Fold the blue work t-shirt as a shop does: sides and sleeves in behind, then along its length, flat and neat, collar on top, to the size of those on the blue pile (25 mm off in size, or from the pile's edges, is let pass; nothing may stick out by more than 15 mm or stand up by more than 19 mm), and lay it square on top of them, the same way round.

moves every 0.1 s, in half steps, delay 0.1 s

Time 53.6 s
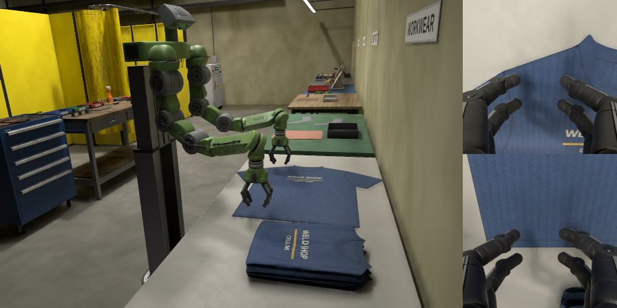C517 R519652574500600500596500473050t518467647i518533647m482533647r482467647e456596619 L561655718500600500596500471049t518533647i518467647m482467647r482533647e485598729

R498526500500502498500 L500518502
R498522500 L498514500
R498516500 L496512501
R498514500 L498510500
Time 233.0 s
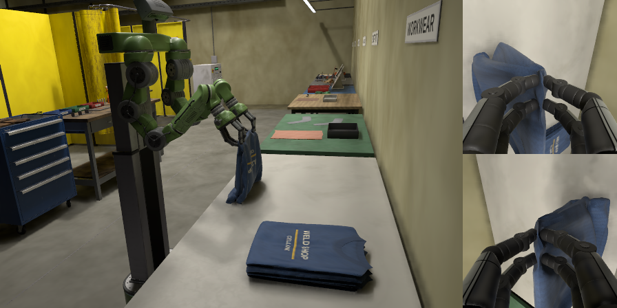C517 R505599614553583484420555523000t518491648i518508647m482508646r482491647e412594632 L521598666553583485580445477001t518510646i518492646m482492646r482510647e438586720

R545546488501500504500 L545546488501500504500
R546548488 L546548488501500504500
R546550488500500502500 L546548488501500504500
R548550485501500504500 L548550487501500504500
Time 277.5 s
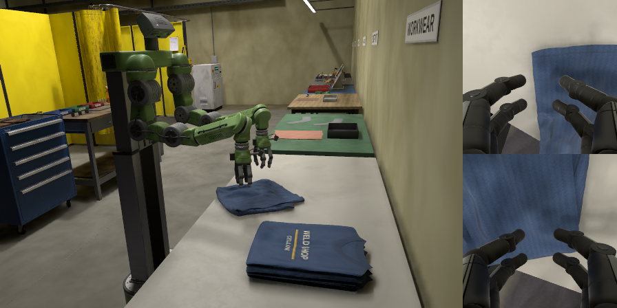C517 R507638599500600500520500402036t518474647i518526647m482525647r482474647e435588623 L533639664500600500538500407039t518531646i518476645m482476645r482523645e468590704

R534498572500488500500 L515500589502498500500r500504500
R537498574502488498500 L515500587t500499500m500497500
R537498574502488498500 L515498585502498500500
R537498576500488500500 L515498585500496500500r500501500
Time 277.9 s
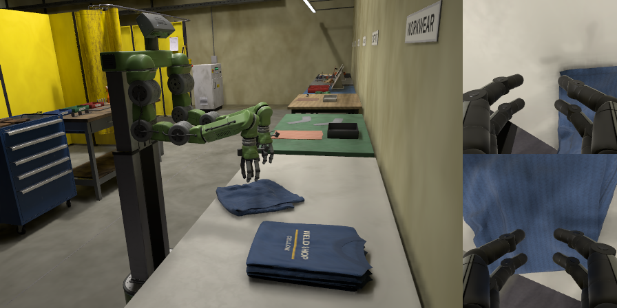C517 R515638614500600500528500404036t518474647i518526647m482525647r482474647e440587627 L536640683500600500539500408044t518530646i518471647m482471647r482529646e466591713

R537498574500488500500 L512498583
R537500574502488500500 L514498581
R534500572502486498500 L513500577502498500500
R534498570500488498500 L512498573
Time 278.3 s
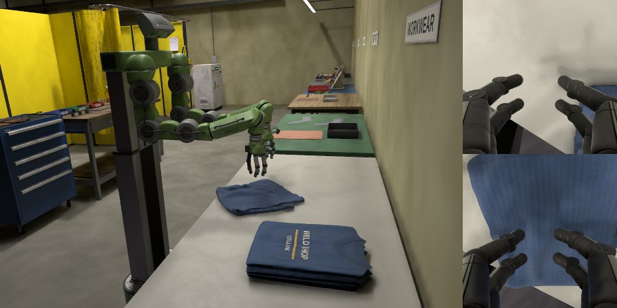C517 R524638630499600500537500407036t518474647i518526647m482525647r482474647e447585632 L540639700500600499541499409044t518530646i518470647m482470647r482530646e466591719

R531498567500488498500 L509498570502498500500
R530498563502488500500 L510498565
R530498561502488500500 L509500559500496500500
R529500557502488498500 L508498554
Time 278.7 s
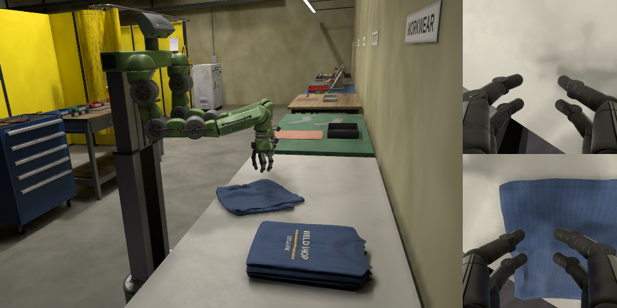C517 R531638644499600499545500411036t518474647i518526647m482525647r482474647e455583638 L542639715500600500542500409044t518530646i518470647m482470647r482530646e467591724

R524506554502488498500 L506496548502498500500
R522510546500488498500 L505492542502498500500
R520514543500488500500 L504492536
R516520537502488500500 L502492528
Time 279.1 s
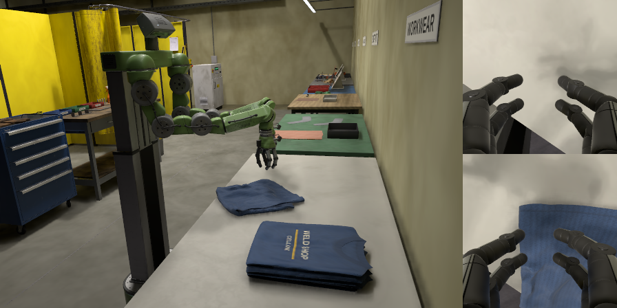C517 R537639656500600499553500415036t518474647i518526647m482525647r482474647e461581644 L544639726500600500544500410044t518530646i518470647m482470647r482530646e468590728

R515524531502490498500 L502492520500498500500
R511526524502492498500 L501490514
R506524519502492500500 L500492508
R503522512 L498494502
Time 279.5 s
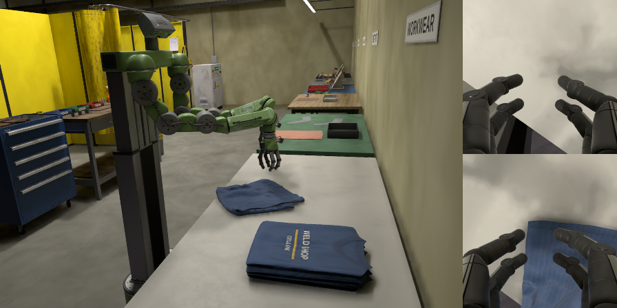C517 R541644663500600500559500419036t518474647i518526647m482525647r482474647e465580647 L545638731500600500545500411044t518530646i518470647m482470647r482530646e469589730

R501518506500498498500 L498494498
R500512502
R498506500
hold
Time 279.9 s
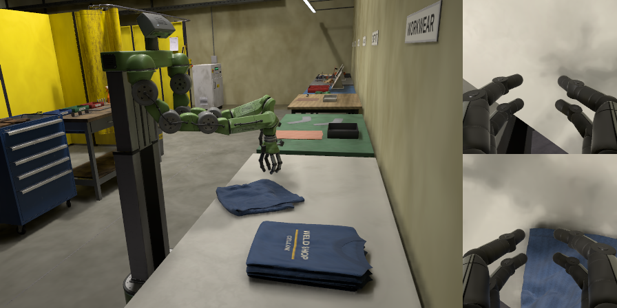C517 R542649665500600499561500421036t518474647i518526647m482525647r482474647e467580648 L546637732500600500545500411044t518530646i518470647m482470647r482530646e470588730

hold
hold
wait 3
R497498495 L495498497
L495498495
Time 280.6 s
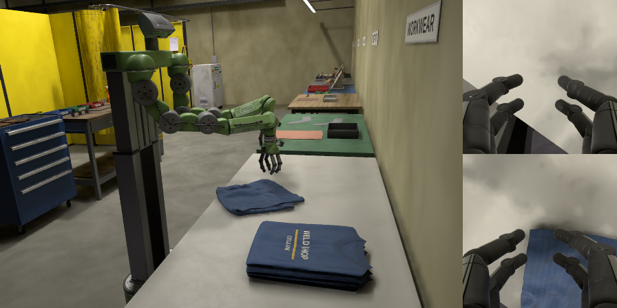C517 R542649665500600500561500421036t518474647i518526647m482525647r482474647e467581648 L546637732500600500545500411044t518530646i518470647m482470647r482530646e470588730

hold
hold
R496498499
hold
R500500498
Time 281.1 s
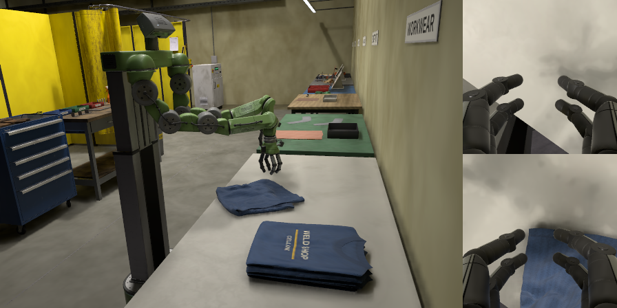C517 R542649665500600500561500421036t518474647i518526647m482525647r482474647e466581648 L545637731500600500545500411044t518530646i518470647m482470647r482530646e469588730

R503504497
R508510498
R510514498
R512518497
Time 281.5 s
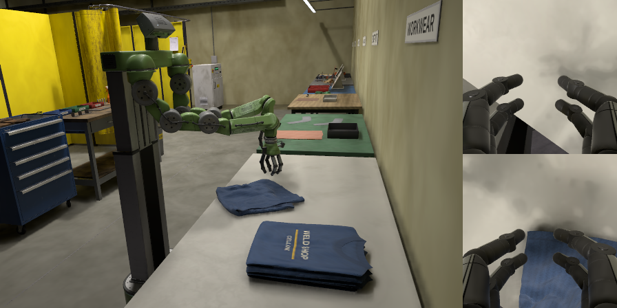C517 R543651665500600500561500421036t518474647i518526647m482525647r482474647e468580648 L545637731500600500545500411044t518530646i518470647m482470647r482530646e469588730

R510522498
R506526499 L498498498
R500526500
R498524498
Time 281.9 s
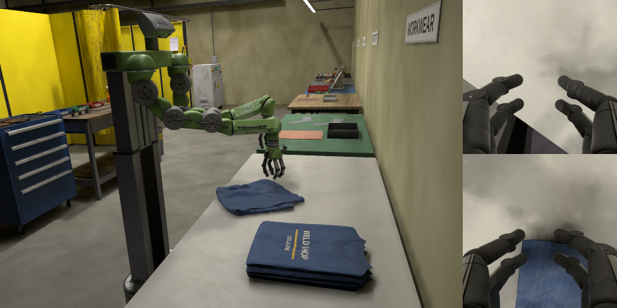C517 R546656665499600500561500421036t518474647i518526647m482525647r482474647e471579649 L545637731500600500545500411044t518530646i518470647m482470647r482530646e469588730

R498520498
R496516499
R496510499
hold
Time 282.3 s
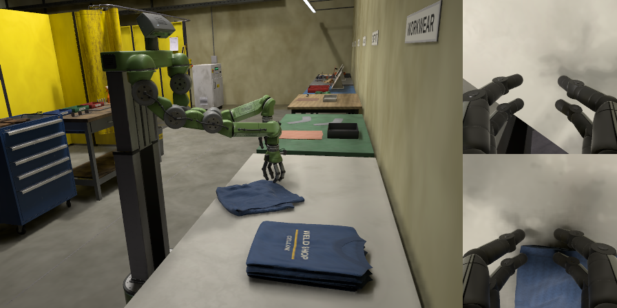C517 R546661665500600500561500421036t518474647i518526647m482525647r482474647e472580649 L545637731500600500545500411044t518530646i518470647m482470647r482530646e469588730

hold
hold
R498500498
R498502498
hold
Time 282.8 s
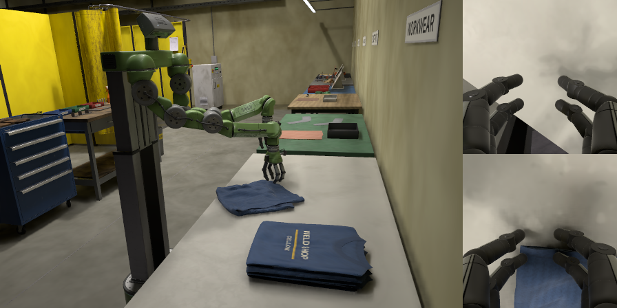C517 R546661665500600500561500421036t518474647i518526647m482525647r482474647e472580649 L545637731500600500545500411044t518530646i518470647m482470647r482530646e469588730

R496502499
hold
R496502499m500501500
hold
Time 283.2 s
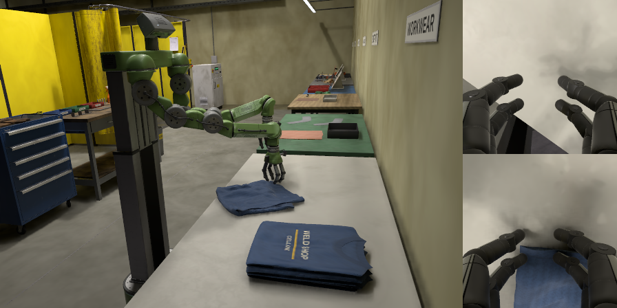C517 R546662665500600499561500421036t518474647i518526647m482526647r482474647e472580649 L545637731500600500545500411044t518530646i518470647m482470647r482530646e469588730

R495502497
R495504497
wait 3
Rt500506500i500494500m500496501r500505500
hold
Rt500506500r500505500
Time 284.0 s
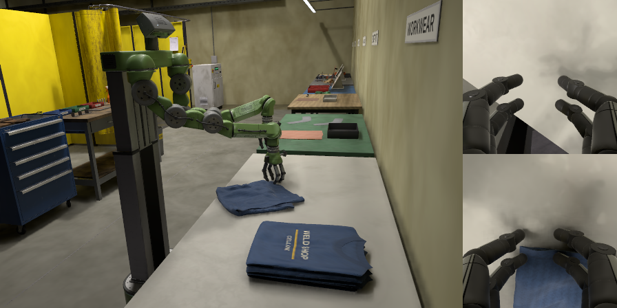C517 R546662665500600499561499421034t518475647i518525647m482525646r482475647e472580649 L545637731500600500545500411044t518530646i518470647m482470647r482530646e469588730

R496504499t500506500i500494500m500495500r500505500
Rt500506500i500494500m500495500r500505500
Rt500506500i500494500m500495500r500505500
Rt500506500i500494500m500495501r500505500
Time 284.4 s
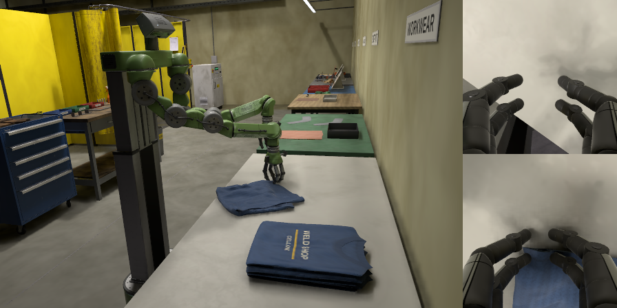C517 R546662664500600499561499421019t518483647i518518647m482520646r482481647e473580649 L545637731500600500545500411044t518530646i518470647m482470647r482530646e469588730

Rt500506500i500494500m500496501r500506500
Rt500506500i500494500m500495501r500506500
Rt500506500i500494500m500494500r500506500
Rt500506500i500494500m500494500r500507500
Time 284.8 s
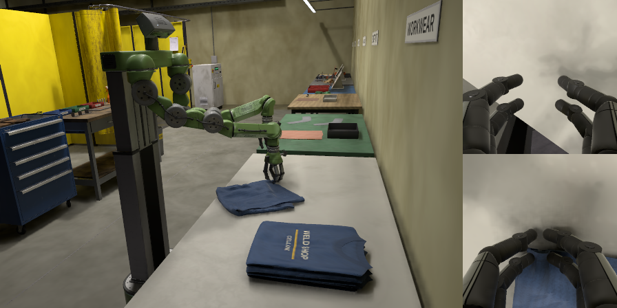C517 R546662665500600499561499421005t518490647i518511647m482517647r482485647e473580649 L545637731500600500545500411044t518530646i518470647m482470647r482530646e469588730

Rt500506499i500494499m500494499r500507499
Rt500506499i500493499m500494499r500508499
Ri500493499m500499500r500508499
R494506499t500505499i500492499
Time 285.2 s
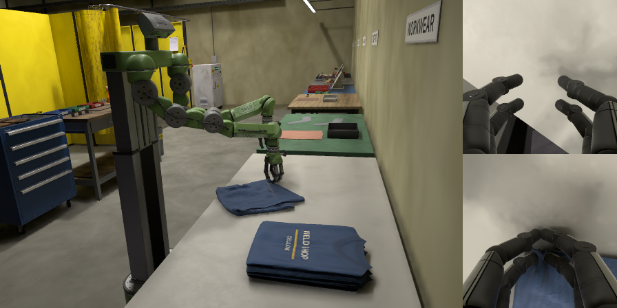C517 R546662665500600499561499421000t518495648i518508648m482513647r482490648e473580649 L545637731500600500545500411044t518530646i518470647m482470647r482530646e469588730

Rr500505499
Rt500509496i500487494m500490497r500511495
Rt500518491i500475486m500477490r500523488
Rt500526484i500464476m500466481r500533478
Rt500528482i500462472m500464478r500536475
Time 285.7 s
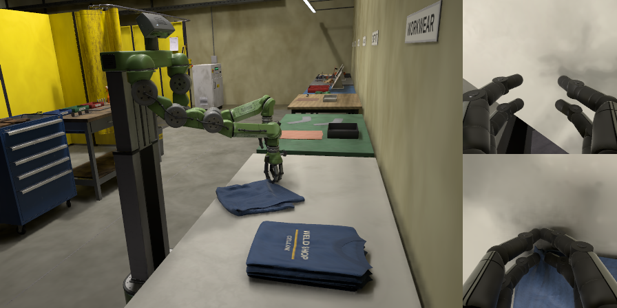C517 R546662665500600499561499421000t518495648i518506649m482512647r482493647e473580649 L545637731500600500545500411044t518530646i518470647m482470647r482530646e469588730

Ri500462473m500465479
Rr500535476
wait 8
R493498497
R491494496
R490486494
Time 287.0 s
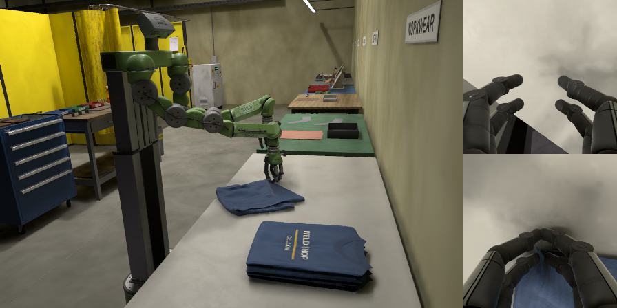C517 R546662665500600499561500421000t518497647i518506648m482511646r482494647e473580649 L545637731500600500545500411044t518530646i518470647m482470647r482530646e469588730

R488476492
R486466491
R483462489
R485460489
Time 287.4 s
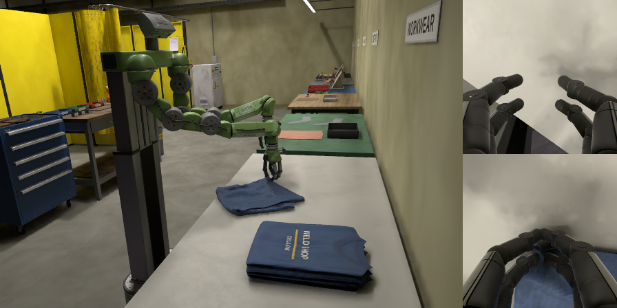C517 R544658664500600500561500421000t518497647i518506648m482511646r482494647e469582648 L545637731500600500545500411044t518530646i518470647m482470647r482530646e469588730

R485458489
R483458489
R483460489
R486466491
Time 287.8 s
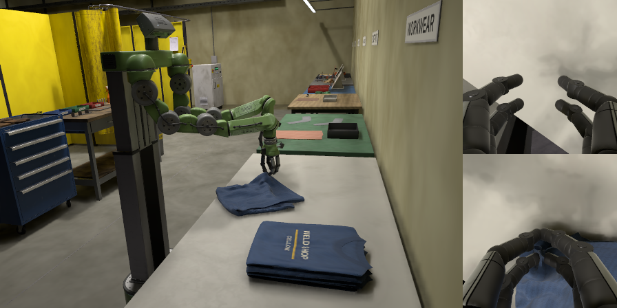C517 R541649661500600500561500421000t518497647i518506648m482511646r482494647e465582646 L545637731500600500545500411044t518530646i518470647m482470647r482530646e469588730

R488472492
R491480496
R495486495
hold
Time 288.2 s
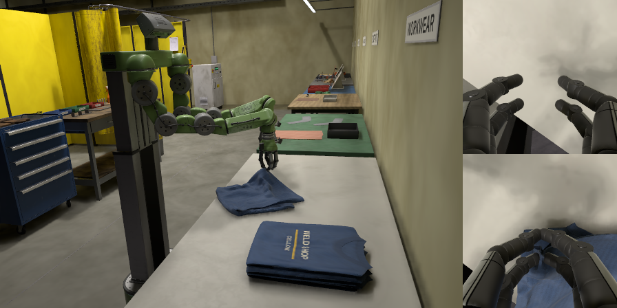C517 R539644660500600500561500421000t518497647i518506648m482511646r482494647e463582645 L545637731500600500545500411044t518530646i518470647m482470647r482530646e469588730

hold
hold
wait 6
R495496497 Lt500498500i500503500m500503500r500498500
R495494495502504500500 Lt500497500i500505499m500504500r500496500
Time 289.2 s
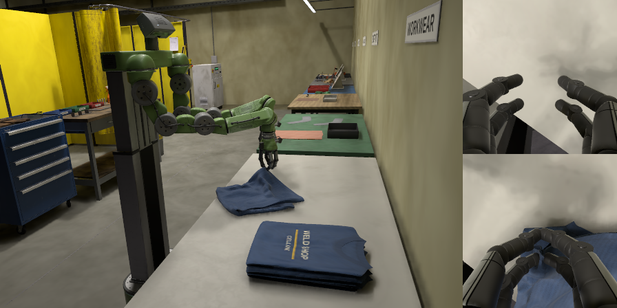C517 R539643660500600500561500421000t518497647i518506648m482511646r482494647e463581645 L545637731500600500545500411044t518530646i518470647m482470647r482530646e469588730

R492492492502510500500 Lt500489497i500516495m500516496r500485496
R491490488500514500500 Lt500499500i500502500m500501500r500499500
R488486484500520500500 Lt500492498i500511497m500511497r500489497
R485484479500526500500 Lt500503502i500494502m500494502r500505502
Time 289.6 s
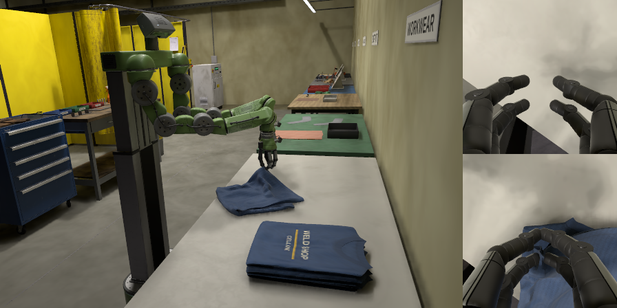C517 R538642658500600500556500417000t518497647i518506648m482511646r482494647e462582644 L545637731500600500545500411026t518523645i518480644m482480645r482521645e469588730

R482480475500530500500 L497500497t500502501
R480478474500532500500 L496500493
R479474470500532500500 L495502487
R476474466500534500500 L494502481
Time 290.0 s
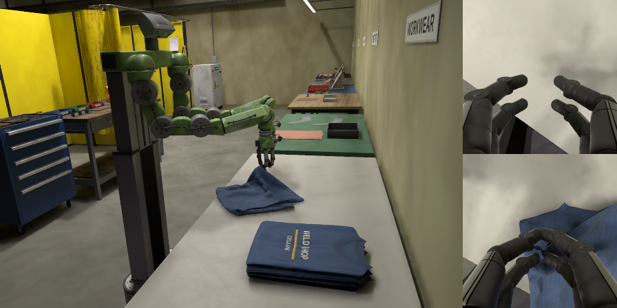C517 R535638654500600500538500407000t518497647i518506648m482511646r482494647e459583642 L545637730500600500545500411034t518525646i518476646m482475646r482525646e469588729

R475472462500534502500 L492500473
R473472461500532502500 L493498467
R473468459498532500500 L491498461
R472470457498532500500 L489500457
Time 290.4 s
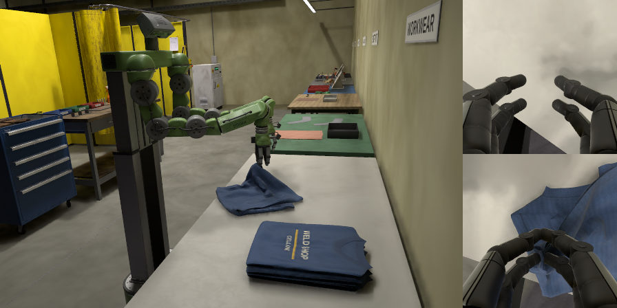C517 R531632646500600501514501401000t518497647i518506648m482511646r482494647e454583639 L544638725500600500545500411035t518526646i518475646m482474647r482526646e468589728

R472468455500534502500 L487498452
R469468453500532502500 L488498447
R469470453500532500500 L490498443500498500500
R467472454498532500500 L487500441
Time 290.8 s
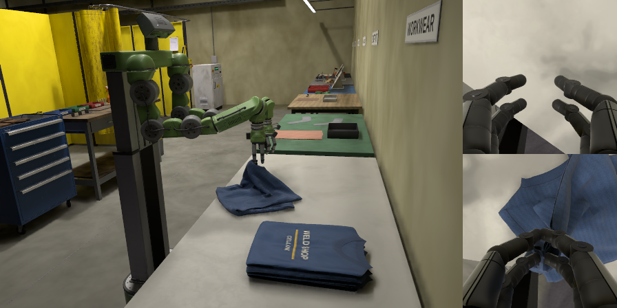C517 R525626637500600501490501400000t518497647i518506648m482511646r482494647e450582635 L543638715500600500545500411035t518526646i518475646m482474647r482526646e467590724

R467474454498534502500 L486498437
R469474452500534502500 L485498434
R469476453500532502500 L487498431
R470478455500532502500 L487498431
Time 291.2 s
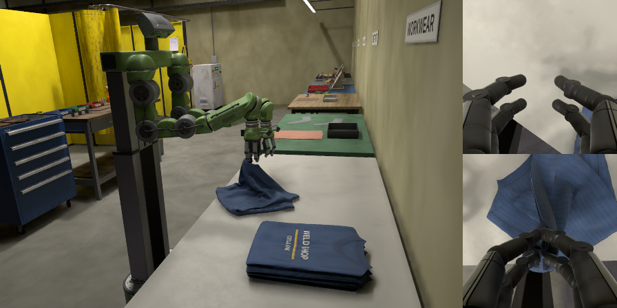C517 R519620627500600500467501406000t518497647i518506648m482511646r482494647e444581631 L540638702499600500546501411035t518526646i518475646m482474647r482526646e467590720

R470482455500534500500 L485498432
R470484457498534500500 L485500434500500500500
R471486459498532502500 L485498434
R473488463500532502500 L485500434
